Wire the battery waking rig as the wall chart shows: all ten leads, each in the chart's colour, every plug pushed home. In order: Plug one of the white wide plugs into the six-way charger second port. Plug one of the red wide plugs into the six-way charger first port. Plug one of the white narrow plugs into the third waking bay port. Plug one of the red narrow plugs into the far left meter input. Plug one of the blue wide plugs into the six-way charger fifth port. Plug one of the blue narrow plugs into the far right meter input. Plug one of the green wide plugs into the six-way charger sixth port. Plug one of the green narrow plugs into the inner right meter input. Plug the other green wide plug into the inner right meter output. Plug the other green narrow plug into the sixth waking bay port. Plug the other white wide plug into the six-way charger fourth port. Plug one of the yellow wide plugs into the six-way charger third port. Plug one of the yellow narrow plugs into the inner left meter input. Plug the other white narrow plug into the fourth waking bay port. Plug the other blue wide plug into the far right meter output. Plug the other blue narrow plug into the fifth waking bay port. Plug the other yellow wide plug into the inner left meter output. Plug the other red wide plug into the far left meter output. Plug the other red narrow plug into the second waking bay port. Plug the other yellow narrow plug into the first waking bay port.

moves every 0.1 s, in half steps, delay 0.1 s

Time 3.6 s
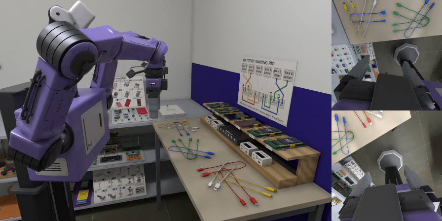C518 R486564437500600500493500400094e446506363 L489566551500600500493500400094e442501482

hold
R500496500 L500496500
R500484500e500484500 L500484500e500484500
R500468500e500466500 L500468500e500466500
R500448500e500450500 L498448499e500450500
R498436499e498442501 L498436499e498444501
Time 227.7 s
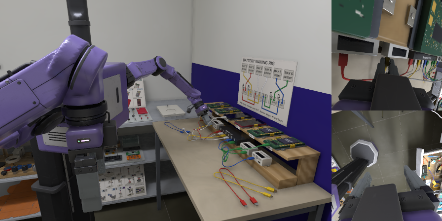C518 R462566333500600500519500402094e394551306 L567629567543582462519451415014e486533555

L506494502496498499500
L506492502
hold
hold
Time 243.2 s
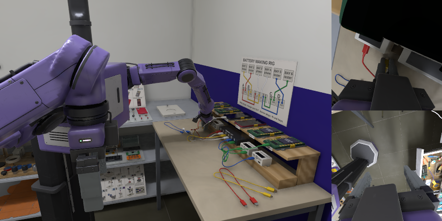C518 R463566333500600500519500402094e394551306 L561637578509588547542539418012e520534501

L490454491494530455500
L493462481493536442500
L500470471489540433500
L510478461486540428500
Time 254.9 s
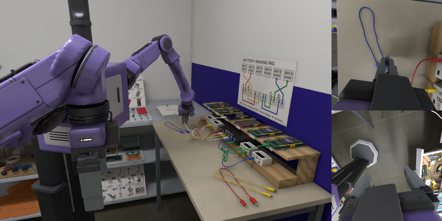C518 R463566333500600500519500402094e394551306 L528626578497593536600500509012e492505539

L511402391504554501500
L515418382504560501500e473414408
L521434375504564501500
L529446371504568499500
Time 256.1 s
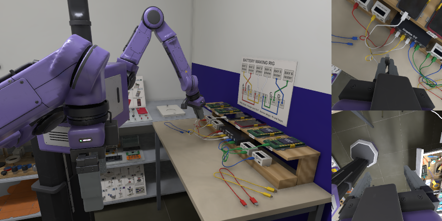C518 R463566333500600500519500402094e394551306 L546599520535590524555501417012e483477506

L628498427499554496500e545548562
L638504448499548496500e557566571
L636516473499534498500
L623526490
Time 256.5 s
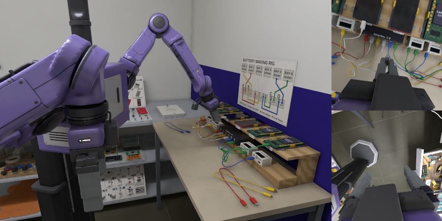C518 R463566333500600500519500402094e394551306 L566599508542590513528501404012e489484514

L595530501499508498500
L569528506
L540520507
hold
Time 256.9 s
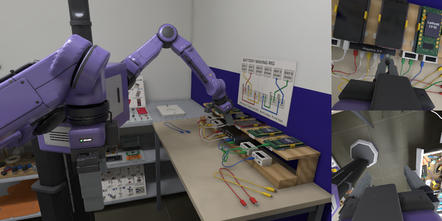C518 R463566333500600500519500402094e394551306 L581603507543590510522500402012e499495519

hold
hold
hold
hold
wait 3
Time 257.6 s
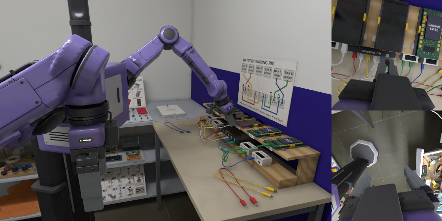C518 R463566333500600500519500402094e394551306 L583604508544589510522500403012e500497519

hold
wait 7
L506500502
L512500503
L514500502
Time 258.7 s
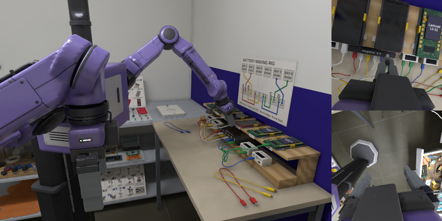C518 R463566333500600500519500402094e394551306 L583604508544589510522500403012e500497519

L514500502
L512498503
L510498503
L508498502
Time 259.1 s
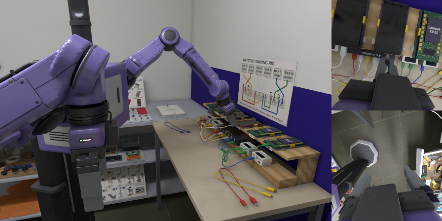C518 R463566333500600500519500402094e394551306 L585604508543590510522500403012e501499520

hold
hold
hold
L512498503
L518498503
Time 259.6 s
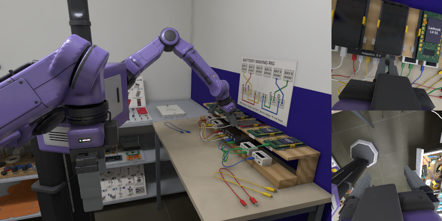C518 R463566333500600500519500402094e394551306 L585604509543590510522500402012e501499521

L524498504
L526498505
L526498505
hold
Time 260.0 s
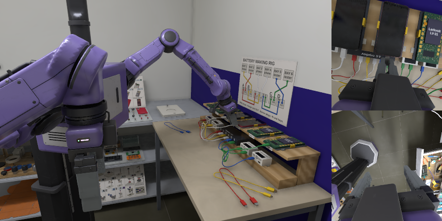C518 R462566333500600500519500402094e394551306 L586604509542590510522500403012e502501521

hold
hold
hold
L508498502e497494497
L498498499e495488495
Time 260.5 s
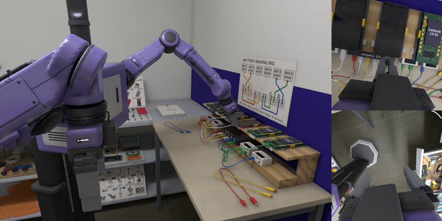C518 R462566333500600500519500402094e394551306 L586604509542590510522500403012e502501522

Le493488494
L496498499
hold
hold
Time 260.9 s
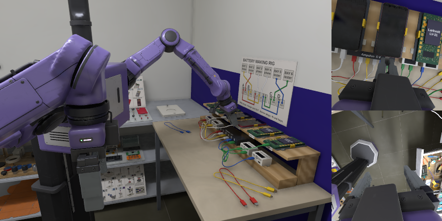C518 R463566333500600500519500402094e394551306 L586604509543589510522500403012e502500521

hold
L498498499500500500510
L498498499500500500507
hold
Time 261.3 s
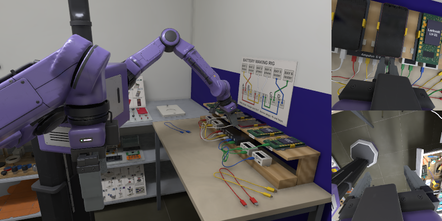C518 R463566333500600500519500402094e394551306 L586604509544589510522500403022e502500521

hold
L488490499
L470470496
L441452503500504500500
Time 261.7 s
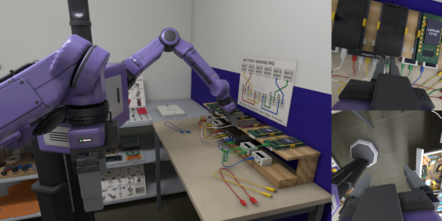C518 R463566333500600500519500402094e394551306 L585604509544589510522500403019e501499521

L411442522501510498500e417440538
L411452532501512498500e412460563
L437472526e432498583
Le459538590
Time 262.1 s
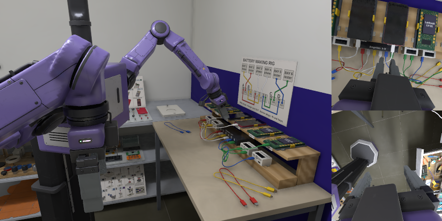C518 R463566333500600500519500402094e394551306 L573595512545589508518500402019e490491526

Le475564593
L500502500e482580590
Le481588584
Le483596576
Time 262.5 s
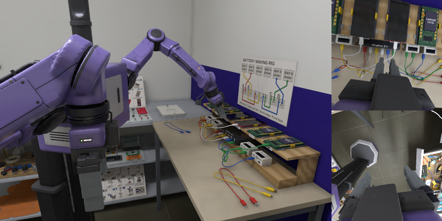C518 R463566333500600500519500402094e394551306 L571595513545589508517500401019e484498540

Le484600568
Le486602558
Le490598545
Le491590535
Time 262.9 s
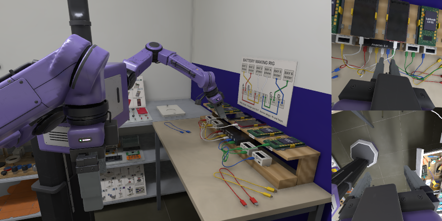C518 R463566333500600500519500402094e394551306 L571594512545589507517500401019e481514552

Le491582527
Le490568520
Le492554514
Le495544509
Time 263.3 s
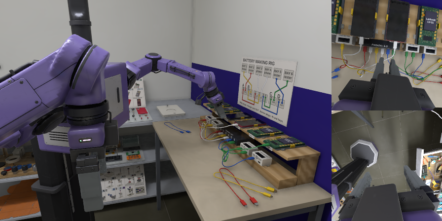C518 R463566333500600500519500402094e394551306 L571594512545589508517500401019e480528557

Le496536507
Le499530504
hold
L490502514501506498510
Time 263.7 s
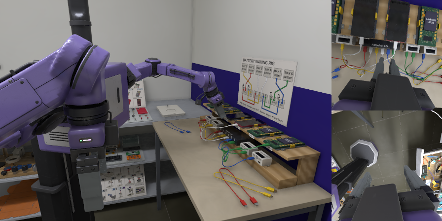C518 R463566333500600500519500402094e394551306 L571595513545589508517500401019e479534558

L465506546501522496500
L439512581500538492500e374580543
L424520604501552490500
L422526618501558488500
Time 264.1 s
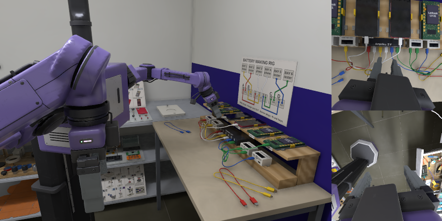C518 R463566333500600500519500402094e394551306 L565596520548588501504499400029e470542562

L426530619499562487500
L432532614497564489500
L432534612497566489500
L432536612497566489500e422560475
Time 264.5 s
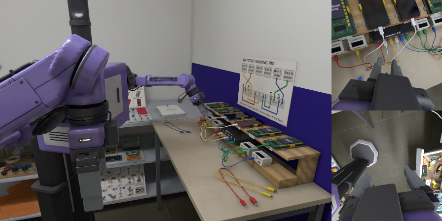C518 R463566333500600500519500402094e394551306 L553600539551585484470500405029e445555564

L431542616495564488500
L432548614494560490500
L434556606494552490500
L441558596496542493500
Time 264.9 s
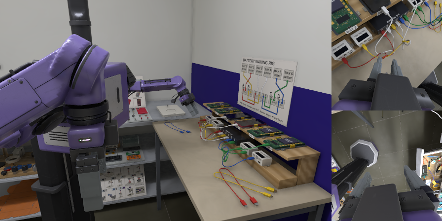C518 R463566333500600500519500402094e394551306 L541607558546581464439500421029e434564560

L451556580497526495500
L463546558e505516495
L478530534
hold
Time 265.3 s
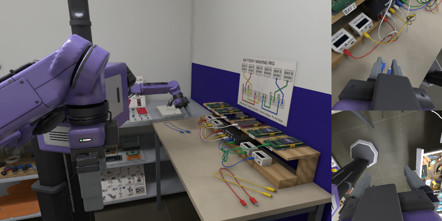C518 R463566333500600500519500402094e394551306 L534616570543579455428500431029e434567559

hold
L500502500
hold
L500502500
L501526502
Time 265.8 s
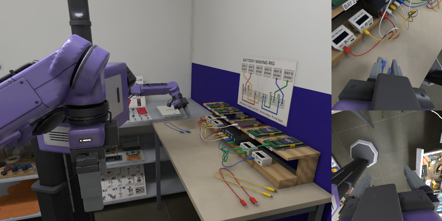C518 R463566333500600500519500402094e394551306 L533617571543579456428500431029e434568559

L501556502
L501588502e517528490
L501606502e520536487
L501600502e521536485
